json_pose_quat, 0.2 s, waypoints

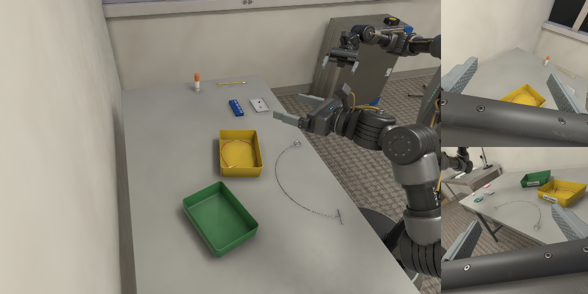R 468 -110 267, -9 98 -17, 99 8 -7, 110. L 458 482 421, 98 -13 -18, -15 -99 -7, 110. Camera 275 1121 867, 38 -62 -69, -83 -55 3
{"right": {"position": [0.468, -0.110, 0.267], "rotation": [0.491, -0.538, -0.545, -0.415], "gripper": 0.110}, "left": {"position": [0.458, 0.482, 0.421], "rotation": [0.021, 0.763, -0.078, 0.641], "gripper": 0.110}}

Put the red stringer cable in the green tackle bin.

{"left": {"position": [0.464, 0.481, 0.411], "rotation": [0.036, 0.771, -0.061, 0.632]}}
